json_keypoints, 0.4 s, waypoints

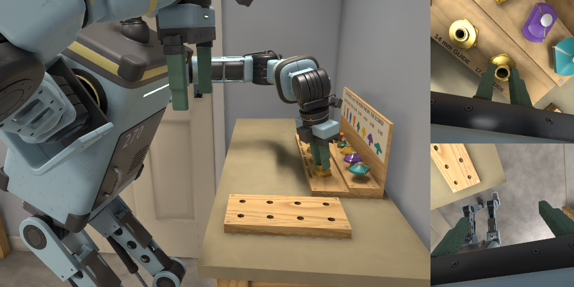R 349 -275 300, 1 -1 -100, 0 -100 1, 110. L 562 92 50, 19 15 -97, 60 -80 -1, 22. Base. Camera 509 -751 396, -25 91 -33, 97 25 -4
{"right": {"points": [347.9, -274.3, 419.7, 348.7, -209.9, 299.3, 348.8, -339.9, 300.0]}, "left": {"points": [539.5, 74.3, 166.6, 574.8, 75.2, 50.0, 549.3, 109.1, 50.3]}, "base": [0.0, 0.0, 0.000]}

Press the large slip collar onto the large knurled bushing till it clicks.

{"right": {"points": [348.9, -274.8, 419.6, 348.9, -209.8, 299.6, 348.9, -339.8, 299.7]}, "left": {"points": [553.9, 86.1, 169.0, 571.2, 87.2, 49.8, 559.1, 103.1, 49.9]}, "base": [0.0, -0.2, 0.000]}
